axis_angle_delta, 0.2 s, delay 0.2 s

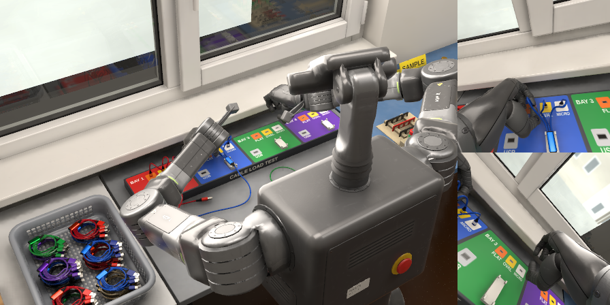R 612 -285 88, 32 -5 -95, 93 19 31, 5, tips 18 32 107, 18 62 108, 6 43 74, -10 40 66, -21 39 59. L 616 -65 42, 8 -41 -91, -96 -27 4, 0, tips 17 -37 106, 19 -53 108, 6 -44 65, -10 -41 58, -21 -40 52. Base. Camera -482 551 1160, 64 -39 -67, -52 -85 0

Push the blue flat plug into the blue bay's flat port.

right position: -0.9 0.8 0.0; gripper: 0.5; thumb: 0.0 0.0 0.0; index: 0.0 0.0 0.0; middle: 0.0 0.0 0.0; ring: 0.0 0.0 -0.1; little: 0.0 0.0 0.0
left position: 0.6 1.2 0.0; rotation: 0.30 -0.53 -0.79 14.0; gripper: 0.0; thumb: 0.5 -2.8 -2.2; index: 0.6 2.6 -2.3; middle: 0.0 -0.1 -0.1; ring: -0.1 -0.2 -0.1; little: 0.0 -0.1 -0.1
base: 0.0 0.0 0.0
